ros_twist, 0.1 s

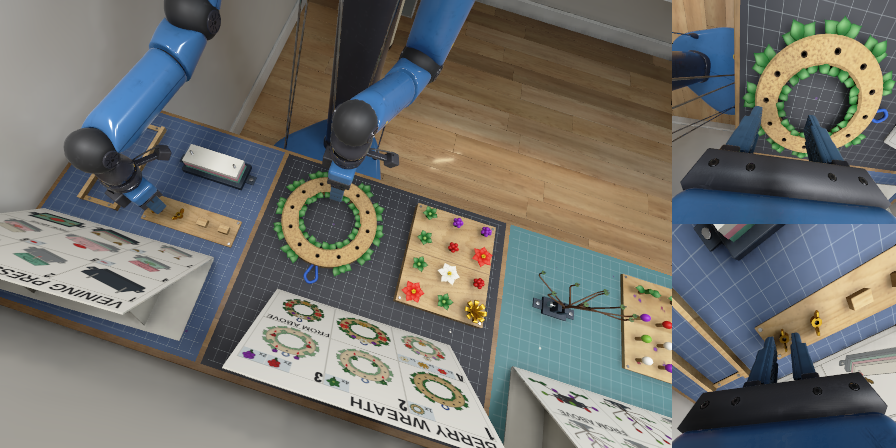R 621 -162 43, -1 0 -100, 12 99 0, 22. L 368 193 98, 0 0 -100, 98 22 0, 60. Base. Camera 693 300 758, -33 -9 -94, -50 86 9

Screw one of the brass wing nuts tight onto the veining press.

right_twist: {linear: {x: 0.009, y: -0.001, z: -0.048}, angular: {x: 0.00, y: 0.00, z: 0.00}}
right_gripper: {position: 0.022}
left_twist: {linear: {x: 0.000, y: 0.000, z: 0.000}, angular: {x: 0.00, y: 0.00, z: 0.00}}
left_gripper: {position: 0.060}
cmd_vel: {linear: {x: 0.000, y: 0.000}, angular: {z: 0.00}}
